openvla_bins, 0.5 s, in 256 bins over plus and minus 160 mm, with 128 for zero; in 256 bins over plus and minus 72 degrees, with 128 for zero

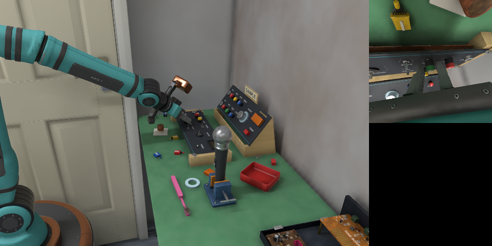R 5 -17 1194, 61 42 67, -57 -35 74, 26. Camera 571, -1 -90 -44

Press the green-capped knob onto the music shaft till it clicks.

127 118 122 128 128 128 51
